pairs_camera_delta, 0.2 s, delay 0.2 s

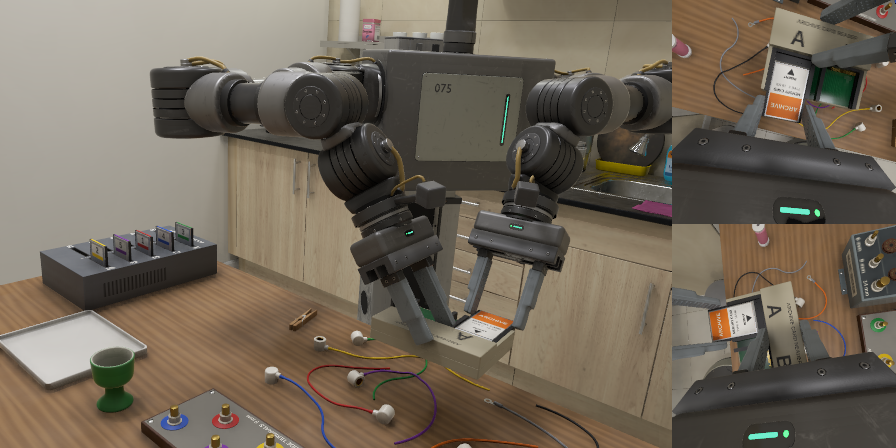R 111 116 663, 41 91 -11, -61 18 -77, 44. L 200 110 722, -35 93 -15, -79 -20 58, 53. Camera 414, 5 -96 -28

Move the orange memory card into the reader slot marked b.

R: position x=-2 y=-2 z=-1 rotation rx=+0.2 ry=+0.5 rz=-0.4 grip=-10 | L: position x=+4 y=-1 z=+5 rotation rx=-0.2 ry=+0.0 rz=-0.2 grip=-9
